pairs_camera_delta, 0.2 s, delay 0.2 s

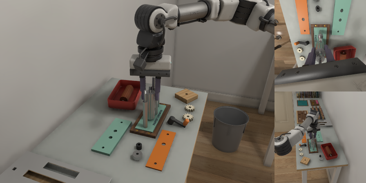R 39 11 696, 2 87 49, -99 -5 13, 29. Base. Camera 451, -2 -87 -49

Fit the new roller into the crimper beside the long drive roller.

position x=+0 y=+5 z=+3 grip=-28 | base forward=+0 left=+0 turn_left=+0.0
